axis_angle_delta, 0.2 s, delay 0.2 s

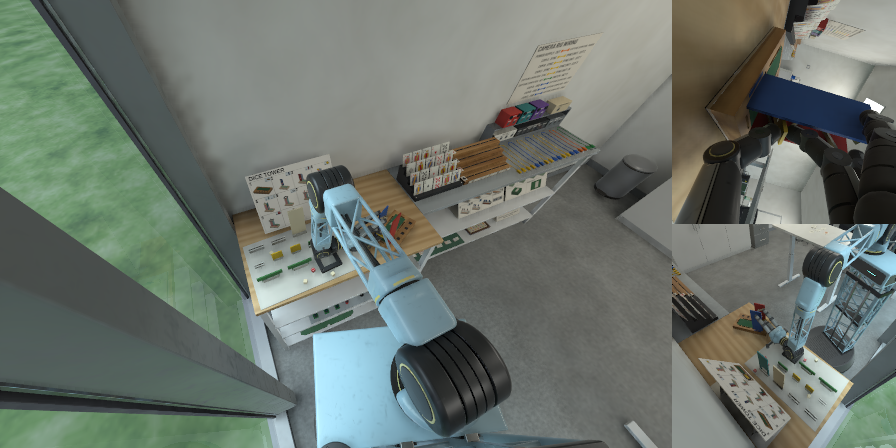R 686 -65 85, 20 -98 -9, 23 -4 97, 4, tips 0 -16 176, 30 105 171, 0 11 179, -30 105 171. Camera 14 196 1086, 60 -6 -80, -10 -100 0

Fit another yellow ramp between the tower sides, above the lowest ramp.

gripper: 1.1; thumb: 0.0 -0.3 0.0; index: 0.0 0.4 -0.2; middle: 0.0 0.3 0.0; ring: 0.0 0.4 -0.2
